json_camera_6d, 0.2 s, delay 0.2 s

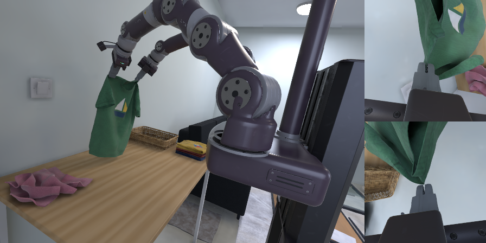R -250 -242 988, -68 58 44, -73 -58 -36, 1. L -324 -220 815, -56 57 60, 29 82 -50, 2. Base. Camera 463, 14 -97 -19
{"right": {"position": [-0.250, -0.242, 0.988], "rotation": [-0.049, 0.571, -0.820, -0.729, -0.582, -0.361], "gripper": 0.001}, "left": {"position": [-0.324, -0.220, 0.815], "rotation": [0.772, 0.104, 0.627, 0.293, 0.817, -0.496], "gripper": 0.002}, "base": [0.000, 0.000, 0.000]}

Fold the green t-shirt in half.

{"right": {"position": [-0.249, -0.231, 0.989], "rotation": [0.156, 0.648, -0.745, -0.754, -0.409, -0.513], "gripper": 0.003}, "left": {"position": [-0.322, -0.209, 0.816], "rotation": [0.833, 0.272, 0.482, 0.148, 0.729, -0.668], "gripper": 0.003}, "base": [0.000, 0.000, 0.000]}
